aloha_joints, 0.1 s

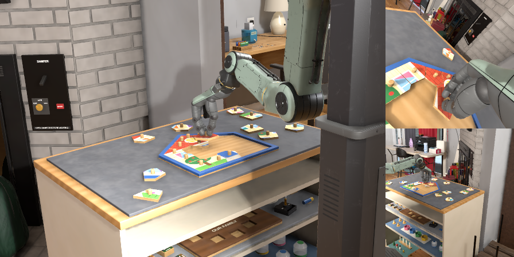R joints 10 1 101 17 -70 -29, 573 -15 75, 0 0 -100, 95 30 0, 3, tips 20 44 149, 30 66 150, 8 67 150, -13 48 76. Torso joints 799. Base. Camera -801 851 615, 82 -48 -31, -52 -85 -5
[0.181, 0.024, 1.766, 0.304, -1.222, -0.509, 0.03, 0.020, 0.044, 0.149, 0.030, 0.066, 0.150, 0.008, 0.067, 0.150, -0.013, 0.048, 0.076, 0.799, 0.000, 0.000, 0.000]

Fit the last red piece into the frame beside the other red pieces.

[0.253, 0.105, 1.673, 0.423, -1.290, -0.734, 0.00, 0.020, 0.046, 0.148, 0.031, 0.066, 0.149, 0.008, 0.066, 0.149, -0.013, 0.048, 0.076, 0.799, 0.000, 0.000, 0.000]
